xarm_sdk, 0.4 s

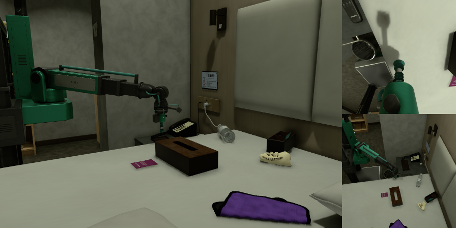R 510 -434 682, 1 0 -100, 0 -100 0, 40. Camera -47 -1568 1007, 47 87 -18, 88 -48 -1
arm.set_servo_cartesian([510.4, -433.7, 681.7, -179.8, -0.7, -0.1])
arm.set_gripper_position(850)

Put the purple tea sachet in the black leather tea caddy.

arm.set_servo_cartesian([436.9, -508.7, 690.0, -180.2, -0.4, -0.1])
